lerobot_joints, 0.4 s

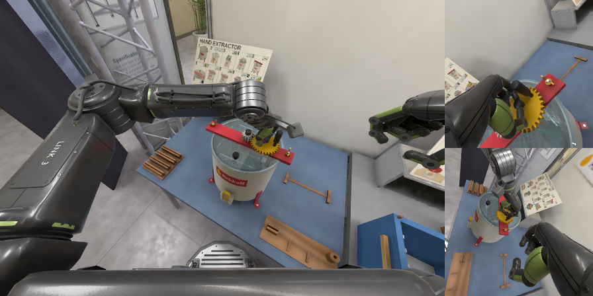R joints 112 94 -59 133 118 -93 18, 264 -305 1192, 0 0 -100, 87 49 0, 14, tips 17 26 106, 17 68 108, 6 43 74, -10 40 66, -22 39 59. L joints 94 7 -87 100 64 -68 53, 431 -145 1037, 3 -1 -100, -70 71 -3, 7, tips 18 -31 107, 18 -61 108, 6 -45 62, -10 -43 56, -22 -42 51. Torso joints 435. Base. Camera 99 -3 1399, 64 0 -77, 0 -100 0
{"right_j1.pos": 111.8, "right_j2.pos": 94.2, "right_j3.pos": -58.6, "right_j4.pos": 132.8, "right_j5.pos": 117.6, "right_j6.pos": -92.6, "right_j7.pos": 18.3, "right_grip.pos": 15, "right_thumb_x.pos": 17.2, "right_thumb_y.pos": 26.3, "right_thumb_z.pos": 106.3, "right_index_x.pos": 17.1, "right_index_y.pos": 67.6, "right_index_z.pos": 107.9, "right_middle_x.pos": 6.3, "right_middle_y.pos": 43.3, "right_middle_z.pos": 74.0, "right_ring_x.pos": -10.1, "right_ring_y.pos": 39.9, "right_ring_z.pos": 65.7, "right_little_x.pos": -21.5, "right_little_y.pos": 38.9, "right_little_z.pos": 59.3, "left_j1.pos": 94.1, "left_j2.pos": 6.8, "left_j3.pos": -87.3, "left_j4.pos": 99.7, "left_j5.pos": 64.2, "left_j6.pos": -67.8, "left_j7.pos": 52.9, "left_grip.pos": 7, "left_thumb_x.pos": 18.0, "left_thumb_y.pos": -31.2, "left_thumb_z.pos": 106.5, "left_index_x.pos": 18.0, "left_index_y.pos": -61.0, "left_index_z.pos": 107.7, "left_middle_x.pos": 6.3, "left_middle_y.pos": -44.7, "left_middle_z.pos": 62.4, "left_ring_x.pos": -10.3, "left_ring_y.pos": -43.2, "left_ring_z.pos": 55.8, "left_little_x.pos": -22.1, "left_little_y.pos": -42.0, "left_little_z.pos": 50.9, "t1.pos": 434.5, "forward.pos": 0.0, "left.pos": 0.0, "turn_left.pos": 0.0}

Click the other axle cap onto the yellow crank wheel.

{"right_j1.pos": 111.8, "right_j2.pos": 94.2, "right_j3.pos": -58.6, "right_j4.pos": 132.7, "right_j5.pos": 117.6, "right_j6.pos": -92.6, "right_j7.pos": 18.3, "right_grip.pos": 15, "right_thumb_x.pos": 17.3, "right_thumb_y.pos": 26.2, "right_thumb_z.pos": 106.3, "right_index_x.pos": 17.0, "right_index_y.pos": 67.5, "right_index_z.pos": 107.9, "right_middle_x.pos": 6.3, "right_middle_y.pos": 43.9, "right_middle_z.pos": 73.7, "right_ring_x.pos": -10.1, "right_ring_y.pos": 39.8, "right_ring_z.pos": 65.6, "right_little_x.pos": -20.6, "right_little_y.pos": 39.0, "right_little_z.pos": 58.7, "left_j1.pos": 93.9, "left_j2.pos": 6.8, "left_j3.pos": -87.5, "left_j4.pos": 99.9, "left_j5.pos": 63.8, "left_j6.pos": -67.7, "left_j7.pos": 53.2, "left_grip.pos": 0, "left_thumb_x.pos": 17.6, "left_thumb_y.pos": -34.5, "left_thumb_z.pos": 104.9, "left_index_x.pos": 18.9, "left_index_y.pos": -54.4, "left_index_z.pos": 104.2, "left_middle_x.pos": 6.3, "left_middle_y.pos": -44.7, "left_middle_z.pos": 62.4, "left_ring_x.pos": -10.6, "left_ring_y.pos": -42.8, "left_ring_z.pos": 55.3, "left_little_x.pos": -21.5, "left_little_y.pos": -41.3, "left_little_z.pos": 51.0, "t1.pos": 434.5, "forward.pos": 0.0, "left.pos": 0.2, "turn_left.pos": 0.0}
